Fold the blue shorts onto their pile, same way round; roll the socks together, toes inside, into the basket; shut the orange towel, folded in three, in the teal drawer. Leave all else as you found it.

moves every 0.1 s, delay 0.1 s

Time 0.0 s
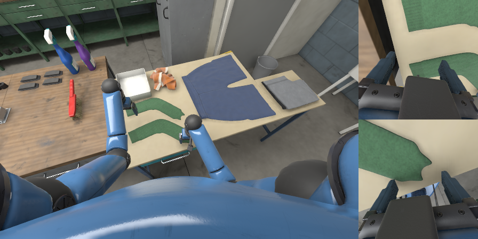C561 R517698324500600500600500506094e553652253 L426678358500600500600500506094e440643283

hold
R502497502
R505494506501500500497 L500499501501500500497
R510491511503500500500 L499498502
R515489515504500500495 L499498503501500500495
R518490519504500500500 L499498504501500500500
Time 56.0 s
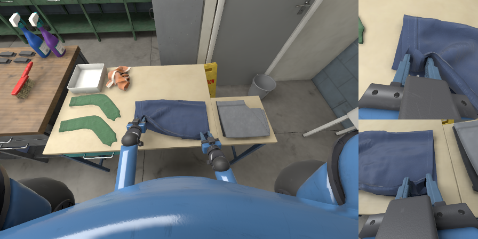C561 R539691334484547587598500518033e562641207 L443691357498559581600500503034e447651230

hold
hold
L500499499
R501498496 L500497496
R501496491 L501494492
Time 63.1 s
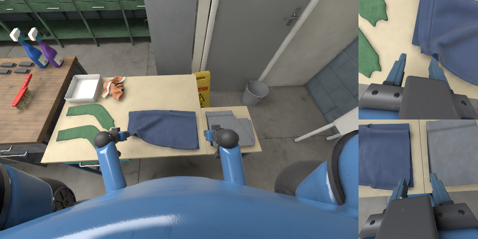C561 R543676328494587550599500513050e558648223 L418695333498588547600499505050e452651233

L486500491 B507485500
L486499492 B507485501
L485500493 B507485501
L485500493 B507485500
L485500492 B507485500
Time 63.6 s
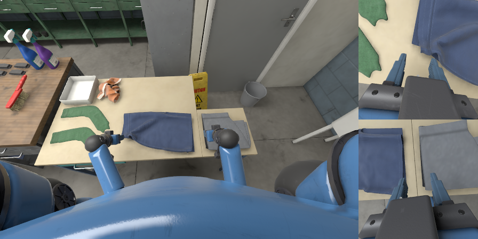C561 R543676328494587550599500513050e558648223 L410695329498588547600500506050e453651233

L485500492 B506485500
L486500492 B506485500
L486499492 B506485500
L487499493 B507486501
L487500494 B506486500
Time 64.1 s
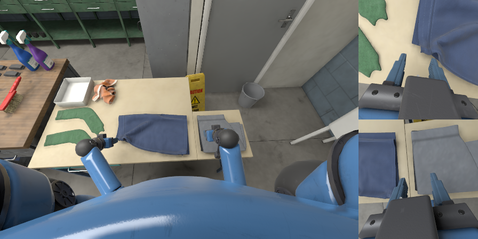C561 R543676328494587550599500513050e558648223 L402695325498588547600500506050e454651235

L487500494 B506487500
L488500493 B506488500
L489500493 B505488500
L489500494 B505488500
L490500494 B505489501
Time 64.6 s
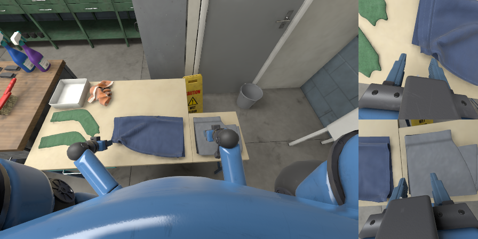C561 R543676328494587549599500513050e558648223 L395695321498588547600500506050e453651237

L491500495 B504491501
L491500496 B503491500
L491499496 B504492500
L493499496 B504493500
L494500497 B503494500
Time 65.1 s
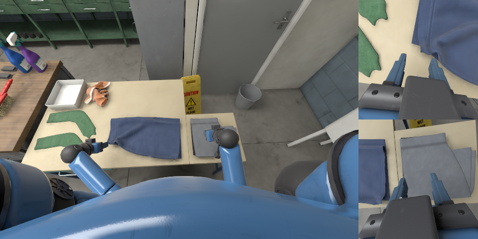C561 R543676328494587550599500513050e558648223 L390695318498588547600500505050e452652239

L495501498 B502495500
L496500498 B502496500
L497500497 B501497500
L498500498 B501498500
hold
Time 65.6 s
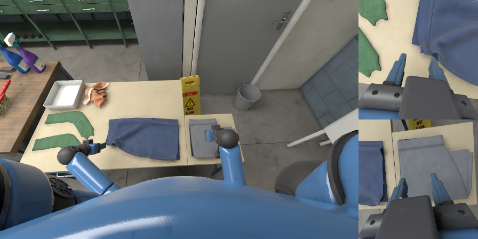C561 R543676328494587549599500513050e558648223 L388695317498588547600500506050e452652240

hold
L500500501
L500501504498500499500
L500502509497500499503
L500503515495500499500
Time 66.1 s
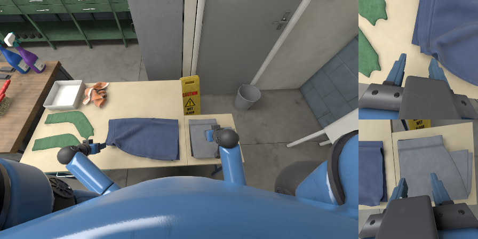C561 R543676328494587550599500513050e558648223 L388695318498589546600499506050e451652241

L500505519492501498505
L500508522491501497500
L500511524490501496503
L500512523489501496500
L501512522490500497503
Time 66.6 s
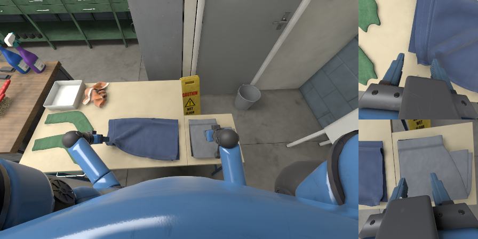C561 R543676328494587550599500513050e558648223 L388699328503595532600495505058e440651251

L501514520490500497500
L501515519489501497500
L501515518490501497500
L502516517491501497500
L502516514492501498500
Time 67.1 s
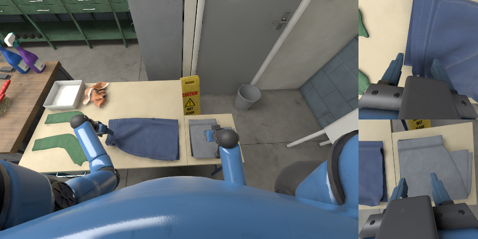C561 R543676328494587550599500513050e558648223 L388708340509599512599490505061e430647267

L501515511494500498500
L501512508495500499500
L501508505497501499500
L501504502
L500501500500500500500
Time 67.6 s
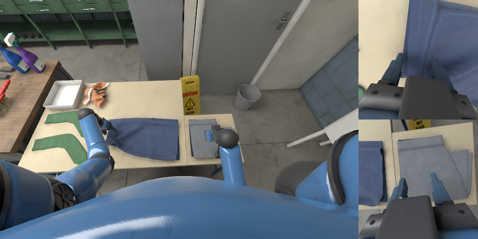C561 R543676328494587549599500513050e558648223 L389715345512599501599488505061e424642279

hold
hold
L500501500
L500502500
L499503500
L499504500
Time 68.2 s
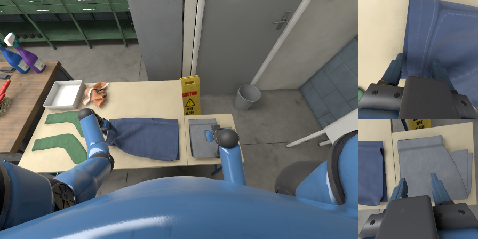C561 R543676328494587550599500513050e558648223 L389716345512599501599488505061e424642279

L499505500
L498505500
L499504500
L499502500
L500501500
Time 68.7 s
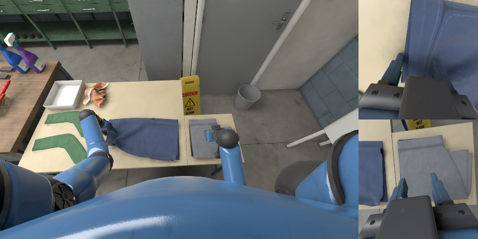C561 R543676328494587550599500513050e558648223 L388719346512599501599488505061e423641280

hold
hold
hold
L500501500
hold
L500502500
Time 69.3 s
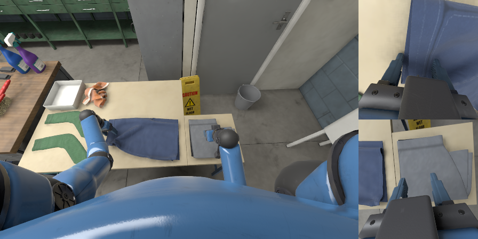C561 R543676328494587550599500513050e558648223 L388719346512599501599488505061e423641280

hold
L500502499
hold
hold
L501503500
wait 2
L501503499500500499494
L502503499
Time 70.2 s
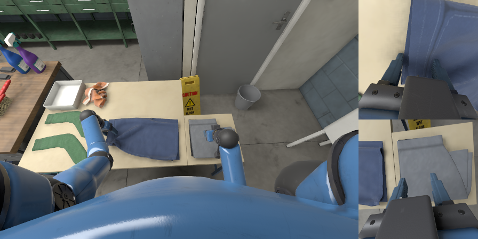C561 R543676328494587550599500513050e558648223 L388720346512599501599488505060e423641280

L503503500500500499490
L504503500499500498500
L504503499499500498490
L504502499500500498490
L504502499500500498490
L503503500500500498495
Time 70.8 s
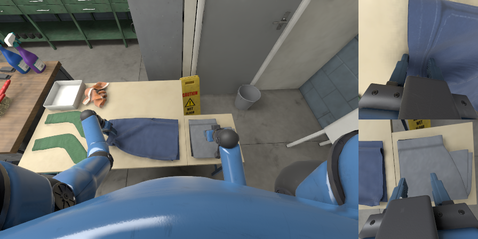C561 R543676328494587550599500513050e558648223 L390720346513599501599487505041e423641280

L504503500500500498490
L504503499500500498500
L504502499500500498493
L504503500
L503503500500500498494
